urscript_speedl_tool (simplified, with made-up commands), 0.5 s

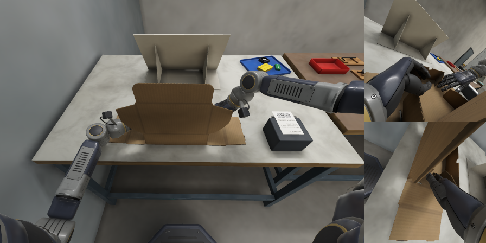R 154 523 402, 20 97 -10, -94 22 26, 30, tips 55 104 74, 27 144 96, 6 154 101, -17 143 100, -40 122 86. L -86 476 432, 98 22 -1, -4 14 -99, 11, tips 16 -33 124, 24 -57 125, 8 -60 125, -10 -41 65, -21 -40 58. Base. Head 0 50. Camera 1327, 0 77 64, 100 0 0

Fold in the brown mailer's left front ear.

right: speedl(in_tool([0.018, 0.009, -0.046, -0.24, -0.18, 0.01]), a=5)
right: rq_move(176)
right: set_thumb([0.002, -0.001, 0.000])
right: set_index([-0.001, 0.002, -0.002])
right: set_middle([-0.002, -0.002, 0.002])
right: set_ring([0.001, -0.001, 0.000])
right: set_little([0.000, 0.000, 0.000])
left: speedl(in_tool([-0.001, 0.000, -0.001, 0.00, 0.00, 0.00]), a=5)
left: rq_move(239)
left: set_thumb([0.001, -0.002, 0.000])
left: set_index([0.000, 0.014, 0.000])
left: set_middle([-0.002, 0.013, 0.001])
left: set_ring([0.000, 0.000, -0.002])
left: set_little([0.000, 0.000, 0.000])
set_base([0.000, 0.000, 0.002])
set_head([0.00, 0.00])
